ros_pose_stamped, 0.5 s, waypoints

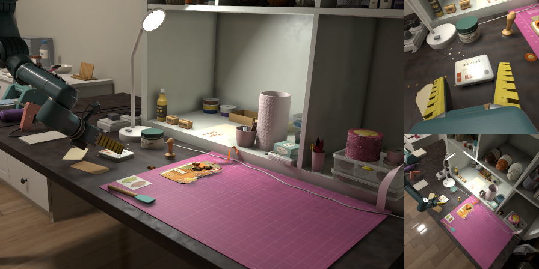R 174 173 785, -11 81 -57, 99 13 0, 92. Base. Camera 1228 -524 1197, -65 70 -28, 72 69 4
pose: {position: {x: 0.1743, y: 0.1734, z: 0.7852}, orientation: {x: -0.583, y: -0.667, z: -0.305, w: 0.349}}
gripper: {position: 0.0920}
base: {forward: 0.0000, left: 0.0000, turn_left: 0.000}

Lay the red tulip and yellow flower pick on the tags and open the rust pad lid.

pose: {position: {x: 0.1725, y: 0.1848, z: 0.7574}, orientation: {x: -0.586, y: -0.665, z: -0.307, w: 0.347}}
